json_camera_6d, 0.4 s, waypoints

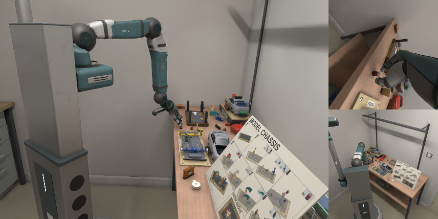R 99 86 1345, 52 85 12, 23 -27 94, 13, tips 15 27 125, 15 66 125, 6 44 75. Base. Camera 539, 3 -95 -32
{"arm": {"position": [0.099, 0.086, 1.345], "rotation": [-0.826, 0.458, 0.329, 0.225, -0.267, 0.937], "gripper": 0.013, "thumb": [0.015, 0.027, 0.125], "index": [0.015, 0.066, 0.125], "middle": [0.006, 0.044, 0.075]}, "base": [0.000, 0.000, 0.000]}

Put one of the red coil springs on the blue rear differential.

{"arm": {"position": [0.099, 0.099, 1.350], "rotation": [-0.823, 0.467, 0.323, 0.218, -0.265, 0.939], "gripper": 0.013, "thumb": [0.015, 0.027, 0.125], "index": [0.014, 0.067, 0.125], "middle": [0.006, 0.044, 0.075]}, "base": [0.000, 0.000, 0.000]}
